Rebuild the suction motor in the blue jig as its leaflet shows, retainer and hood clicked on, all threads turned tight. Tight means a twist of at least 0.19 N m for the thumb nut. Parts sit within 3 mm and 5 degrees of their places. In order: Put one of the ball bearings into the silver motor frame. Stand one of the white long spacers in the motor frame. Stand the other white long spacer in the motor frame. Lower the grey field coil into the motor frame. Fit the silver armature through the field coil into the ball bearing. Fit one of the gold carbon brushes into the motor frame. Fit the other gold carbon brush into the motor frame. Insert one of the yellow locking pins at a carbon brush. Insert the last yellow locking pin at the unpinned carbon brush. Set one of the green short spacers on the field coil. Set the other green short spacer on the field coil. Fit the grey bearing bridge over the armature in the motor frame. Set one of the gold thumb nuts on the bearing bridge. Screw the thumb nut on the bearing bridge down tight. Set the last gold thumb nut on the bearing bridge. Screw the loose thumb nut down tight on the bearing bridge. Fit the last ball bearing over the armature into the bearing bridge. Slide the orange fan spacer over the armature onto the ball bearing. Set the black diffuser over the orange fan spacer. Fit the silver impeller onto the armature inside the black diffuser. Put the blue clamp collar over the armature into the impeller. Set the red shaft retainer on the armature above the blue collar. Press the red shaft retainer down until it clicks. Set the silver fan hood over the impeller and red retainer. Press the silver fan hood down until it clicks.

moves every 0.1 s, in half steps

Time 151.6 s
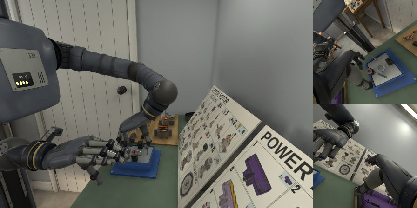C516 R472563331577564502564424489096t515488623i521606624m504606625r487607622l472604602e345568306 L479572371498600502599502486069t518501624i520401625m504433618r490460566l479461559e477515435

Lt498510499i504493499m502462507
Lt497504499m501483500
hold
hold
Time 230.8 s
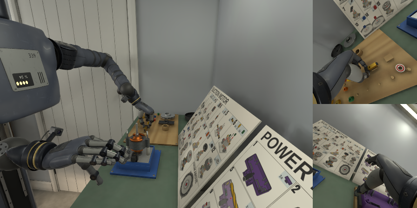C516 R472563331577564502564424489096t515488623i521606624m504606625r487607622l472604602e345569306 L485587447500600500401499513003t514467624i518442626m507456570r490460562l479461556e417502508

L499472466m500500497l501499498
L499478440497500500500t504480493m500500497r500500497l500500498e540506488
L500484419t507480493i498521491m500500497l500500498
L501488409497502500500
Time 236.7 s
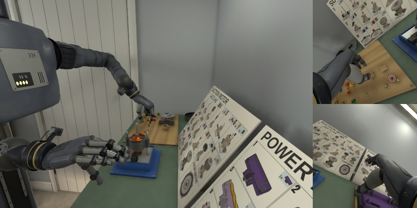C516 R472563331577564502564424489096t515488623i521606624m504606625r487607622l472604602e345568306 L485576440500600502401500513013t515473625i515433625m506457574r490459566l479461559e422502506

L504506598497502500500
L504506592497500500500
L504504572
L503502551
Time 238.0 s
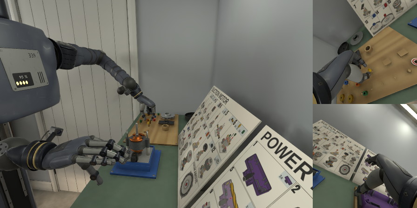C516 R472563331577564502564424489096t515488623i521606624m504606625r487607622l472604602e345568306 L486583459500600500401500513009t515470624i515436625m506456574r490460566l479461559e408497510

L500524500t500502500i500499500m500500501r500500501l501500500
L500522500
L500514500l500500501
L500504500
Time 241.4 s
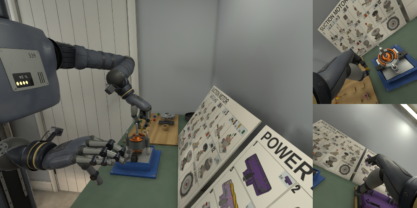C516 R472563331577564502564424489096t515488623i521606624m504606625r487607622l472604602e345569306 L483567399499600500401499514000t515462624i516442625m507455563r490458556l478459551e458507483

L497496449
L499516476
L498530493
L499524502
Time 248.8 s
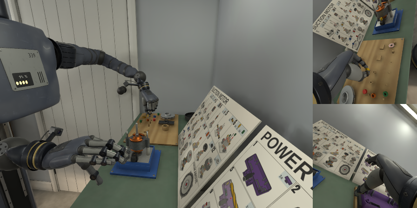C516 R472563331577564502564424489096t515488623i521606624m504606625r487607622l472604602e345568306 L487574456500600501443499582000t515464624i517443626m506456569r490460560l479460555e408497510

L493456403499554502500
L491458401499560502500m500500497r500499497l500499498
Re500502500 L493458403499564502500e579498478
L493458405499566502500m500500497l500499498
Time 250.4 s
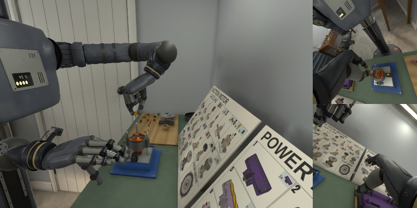C516 R472563331577564502564424489096t515488623i521606624m504606625r487607622l472604602e345569306 L480545378499600501597500523000t515464624i517443626m506455563r490457556l478458551e475492455

L495564432500554500500e529530395
L495588458500548500500e516540416
L498596480498542499500e506546444
L498588493498530499500e501544463
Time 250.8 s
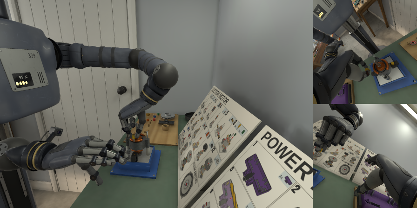C516 R472563331577564502564424489096t515488623i521606624m504606625r487607622l472604602e345569306 L479563370499600501599501490000t515464624i517443626m506455563r490457556l478458551e479500436

L498568499e500536477
L500542500e499520492
L500518500500500500500
hold
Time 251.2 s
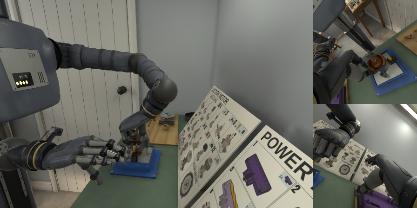C516 R472563331577564502564424489096t515488623i521606624m504606625r487607622l472604602e345568306 L479571370499600501599501486000t515464624i517443626m506455563r490457556l478458551e479505433

hold
Lt502490497
L500502503
L499510502501500498500
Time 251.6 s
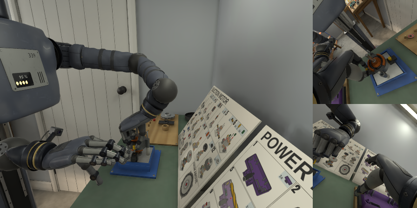C516 R472563331577564502564424489096t515488623i521606624m504606625r487607622l472604602e345568306 L479571370500600501599501486000t516464624i517443626m506455563r490457556l478458551e479505433

L499516502
L497514500501500498500
L499510502
hold
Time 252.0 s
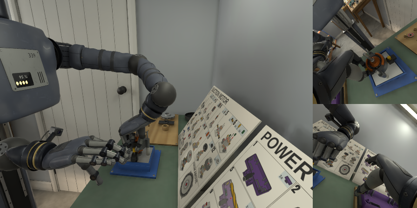C516 R472563331577564502564424489096t515488623i521606624m504606625r487607622l472604602e345568306 L479574370500600502599500486000t516464624i517443626m506455563r490457556l478458551e479507433

L500502500
hold
hold
L500508500
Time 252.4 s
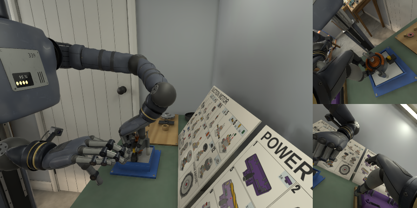C516 R472563331577564502564424489096t515488623i521606624m504606625r487607622l472604602e345568306 L479574370501600502599500486000t516464624i517443626m506455563r490457556l478458551e479507433

L500514500
L500512500
hold
hold
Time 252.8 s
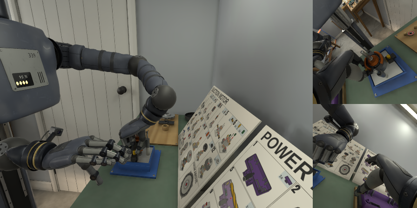C516 R472563331577564502564424489096t515488623i521606624m504606625r487607622l472604602e345568306 L479576370501600502599500486000t516464624i517443626m506455563r490457556l478458551e478508432

hold
Lt501495499i501505499
Lt500499500i500501500
Lt500502500i500499500
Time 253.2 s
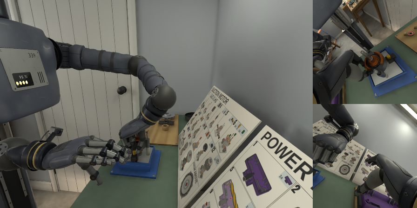C516 R472563331577564502564424489096t515488623i521606624m504606625r487607622l472604602e345568306 L479576370501600502599500486001t516465625i517442626m506455563r490457556l478458551e478508432

L499500502500502500500t500503500i499497500
Lt500504499i499496499
L500496500t500507499i499491499m500500502r500501502l500501501
L500476500t500505500i499493500m500501505r500504503l500500503
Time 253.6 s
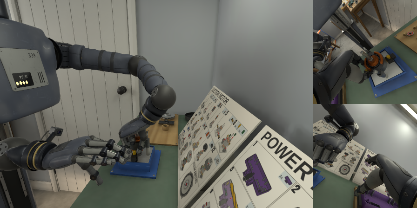C516 R472563331577564502564424489096t515488623i521606624m504606625r487607622l472604602e345568306 L479576370500600502599500485010t515471624i516436625m506455564r490458557l478459551e478508432

L500452500500498500500m500501504r500501505l500501503
L501426506i500499500m500501506r500501503l501502506e502456520
L499408514500498500500m500499504r500499505e502446527
L498402532m500499504r500501505l500500503e499444540
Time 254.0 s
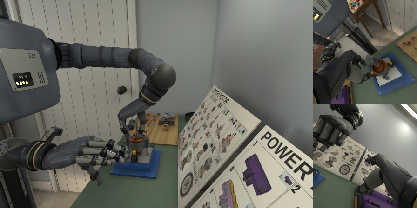C516 R472563331577564502564424489096t515488623i521606624m504606625r487607622l472604602e345569306 L479559372501600501599499487012t515472624i516433626m506456571r490459562l479461558e479500436

L498412552m500500502l500500502
L496438576m500500502r500500502
L494472592m500500502r500500501
L496516583m500500502r500500501e480502571
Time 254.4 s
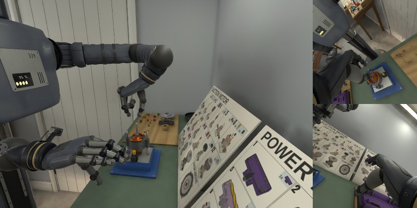C516 R472563331577564502564424489096t515488623i521606624m504606625r487607622l472604602e345569306 L478548388501600501599499487012t515472624i516433626m506456573r490460565l478460559e476493451

L496552563l501500501
L498560534
L500550513
L502528501
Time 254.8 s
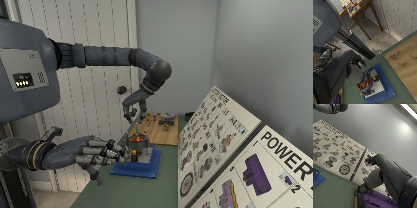C516 R472563331577564502564424489096t515488623i521606624m504606625r487607622l472604602e346569305 L478560395500600502599500487012t515472624i516433626m506456574r490460566l479461560e474498458

L500510500
hold
hold
hold
Lt499504501i500495501m500500504
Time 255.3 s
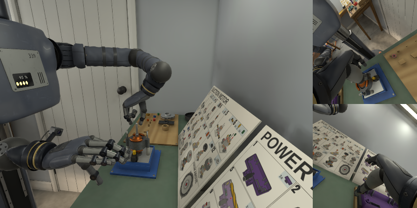C516 R472563331577564502564424489096t515488623i521606624m504606625r487607622l472604602e346569306 L478560395501600502599500487012t515472624i516433626m506456574r490460566l479461560e474499458

Lt499516502i500482502m499495523
Lt500530501i503472501m498472544
Lt500534498i507470498m497452545
Lt501525496i506478496m498447526
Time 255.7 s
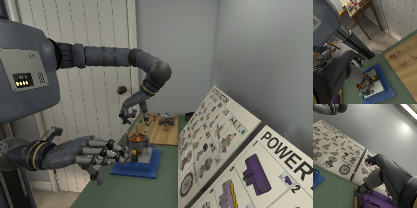C516 R472563331577564502564424489096t515488623i521606624m504606625r487607622l472604602e346569306 L478560395501600502599500487077t515504625i520402626m503422623r490460566l479461560e474499458

Li505488497m503461507
hold
hold
Lm501498500
Lt500498501i500502501m500502500
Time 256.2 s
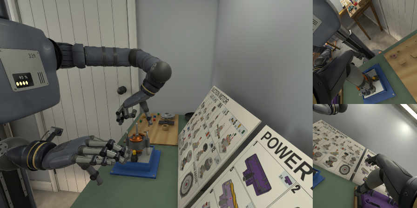C516 R472563331577564502564424489096t515488623i521606624m504606625r487607622l472604602e346569306 L478560395501600502599500487096t515512623i523394624m506394625r490460566l479461560e474499458

L499496512t500485501i500514501m500510500
L497492533t500483501i500516501m500513500
L496500563m500513500e476492553
L495514590500498500500t499488500i500511500m500513500e463496573
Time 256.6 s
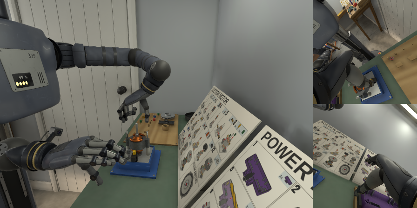C516 R472563331577564502564424489096t515488623i521606624m504606625r487607622l472604602e345569306 L477560402501600502599500487073t516496624i523409625m506407625r490460566l479461560e471498464

L494526605500496500500t499486500i500512500m500512500e452502584
L493532609499496502500t500486500i500512500m500512500e446508582
L493534609499496502500t500489500i500512500m500512500e443506575
L494534607500496500500t500491500i500512500m500512500
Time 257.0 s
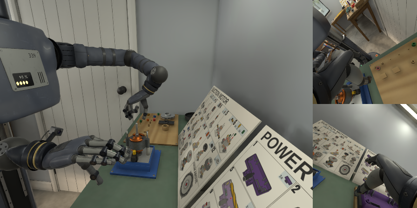C516 R472562331577564502564424489096t515488623i521606624m504606625r487607622l472604602e345568306 L476566425500600500599500490044t515481624i523424625m506422625r490460566l479461560e460499481

L494534607500496500500t500496500i500503500
L493534609500496500500t501497500i500502500m500501500r500500499l500500499
L493534609500496500500t500499500i500503500m500503500r499500500l500501500
L494532607500496500500i500502500m500501500r499500500
